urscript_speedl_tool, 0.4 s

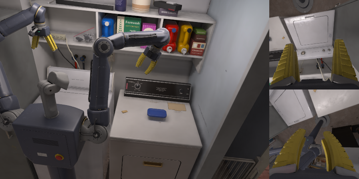R 98 538 1047, -36 93 6, 78 34 -53, 53. L -562 511 1174, 0 100 0, -100 0 10, 110. Camera 2028, 5 55 83, 100 -8 0

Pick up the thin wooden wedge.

speedl(in_tool([0.108, 0.036, 0.205, 0.19, -0.10, 0.06]), a=5) # right
rq_move(134) # right
speedl(in_tool([0.000, 0.000, 0.000, 0.00, 0.00, 0.00]), a=5) # left
rq_move(0) # left
